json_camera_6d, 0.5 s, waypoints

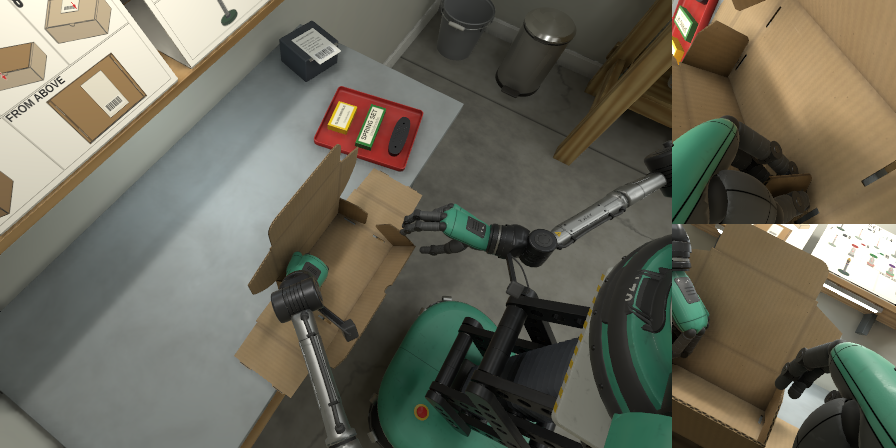R 165 31 802, -72 20 67, -62 -63 -47, 56, tips 15 11 125, 24 83 125, 6 82 125, -10 40 66, -21 39 60. L -72 135 813, -38 43 82, -45 69 -57, 0, tips 23 -39 125, 25 -52 124, 4 -45 120, -10 -43 56, -21 -42 50. Base. Camera 814, 5 -43 -90
{"right": {"position": [0.165, 0.031, 0.802], "rotation": [-0.324, 0.749, -0.578, -0.618, -0.630, -0.470], "gripper": 0.056, "thumb": [0.015, 0.011, 0.125], "index": [0.024, 0.083, 0.125], "middle": [0.006, 0.082, 0.125], "ring": [-0.010, 0.040, 0.066], "little": [-0.021, 0.039, 0.060]}, "left": {"position": [-0.072, 0.135, 0.813], "rotation": [0.810, 0.582, 0.068, -0.449, 0.691, -0.567], "gripper": 0.000, "thumb": [0.023, -0.039, 0.125], "index": [0.025, -0.052, 0.124], "middle": [0.004, -0.045, 0.120], "ring": [-0.010, -0.043, 0.056], "little": [-0.021, -0.042, 0.050]}, "base": [0.000, 0.000, 0.000]}

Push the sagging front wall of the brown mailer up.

{"right": {"position": [0.105, 0.053, 0.788], "rotation": [-0.230, 0.819, -0.526, -0.628, -0.538, -0.562], "gripper": 0.053, "thumb": [0.015, 0.013, 0.125], "index": [0.024, 0.081, 0.125], "middle": [0.006, 0.081, 0.125], "ring": [-0.010, 0.041, 0.065], "little": [-0.021, 0.039, 0.060]}, "left": {"position": [-0.075, 0.140, 0.823], "rotation": [0.816, 0.576, 0.047, -0.450, 0.685, -0.573], "gripper": 0.000, "thumb": [0.020, -0.074, 0.106], "index": [0.020, -0.038, 0.118], "middle": [0.005, -0.039, 0.117], "ring": [-0.010, -0.044, 0.056], "little": [-0.022, -0.042, 0.050]}, "base": [0.000, 0.000, 0.000]}
